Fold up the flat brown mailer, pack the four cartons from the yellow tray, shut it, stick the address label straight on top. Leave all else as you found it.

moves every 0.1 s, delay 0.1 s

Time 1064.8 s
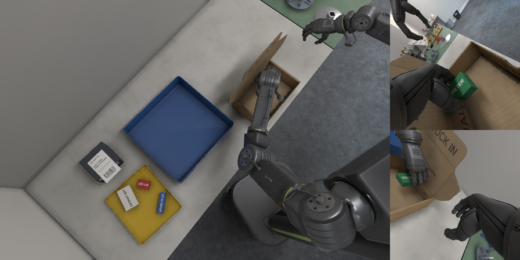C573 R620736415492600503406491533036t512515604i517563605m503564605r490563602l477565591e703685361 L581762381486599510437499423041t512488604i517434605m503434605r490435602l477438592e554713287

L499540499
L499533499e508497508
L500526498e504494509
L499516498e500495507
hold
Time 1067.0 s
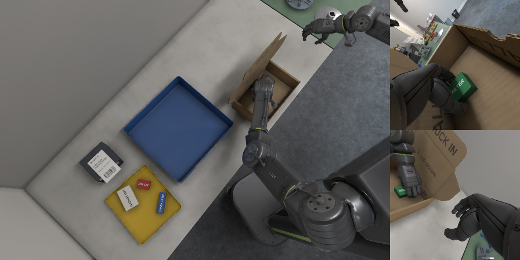C573 R620736415492600503406491533036t512515604i517563605m503564605r490563602l477565591e703685361 L581779381486598511436499423055t512495604i517427605m503427605r490427602l477426592e558712290

L499493498
L499481498l500499500
L499465498500500499500l500499500
L500450498500501497500
L496444493499498494500
L489447484498494491500
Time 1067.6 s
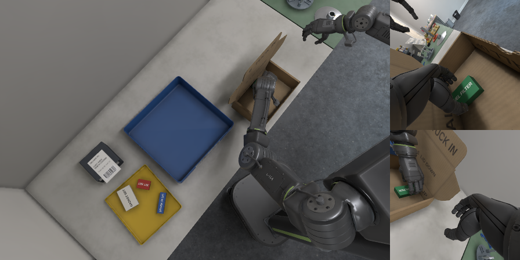C573 R620736415492600503406491533036t512515604i517563605m503564605r490563602l477565591e703685361 L581770380487599511436500423055t512495604i517427605m503427605r490426602l477425592e554713288

L479460471498488490500
L472475460498484489500
L468487453499481489500
L465493449500479489500
L465496448500478490500
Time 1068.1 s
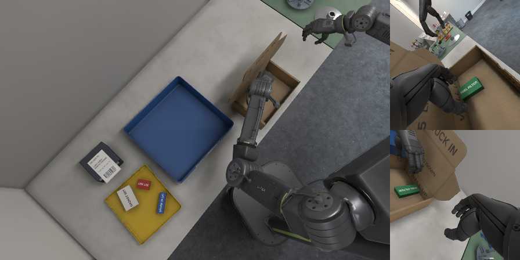C573 R620736415492600503406491532036t512515604i517563605m503564605r490563602l477565591e703685361 L573754369500600508450507413055t512495604i517427605m503427605r490426602l477426592e544716274

L464497447500478490500
L464498446501478491500
L463498446502478492500
L463498446502477493500
L464498446502477493500
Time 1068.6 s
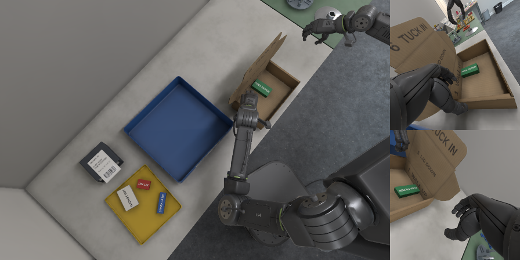C573 R620736415492600503406491533036t512515604i517563605m503564605r490563602l477565591e703685361 L559752347510599511482513403055t512495604i517427605m503427605r490426602l477426592e539719246

L464498446502477495500
L463498446502477496500
L462499448502477497500e512486443
L460499449501477498500e515485448
L458500451501477499500
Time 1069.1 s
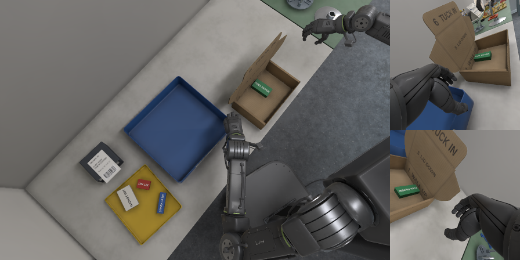C573 R620736415492600503406491533036t512515604i517563605m503564605r490563602l477565591e703685361 L544751325513597519516517403055t512495604i517427605m503427605r490426602l477426592e540714219

L456500452500477500500
L455501454499476501500
L455501455498476502500
L455501455497476502500
L455501454496476503500
